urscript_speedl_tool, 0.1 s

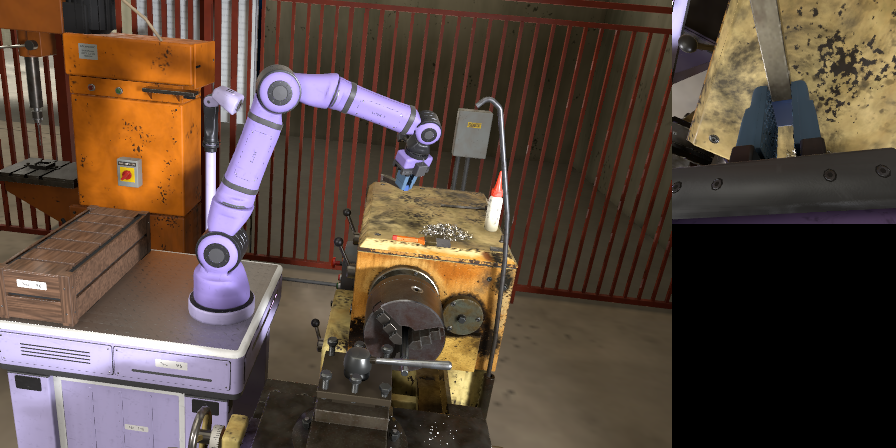R 238 471 1628, -18 94 30, 85 0 52, 16. Camera 1810, 3 35 93, 100 -8 0

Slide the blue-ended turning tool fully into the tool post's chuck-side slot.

speedl(in_tool([-0.145, -0.183, -0.039, -0.27, 0.00, 0.89]), a=5)
rq_move(255)
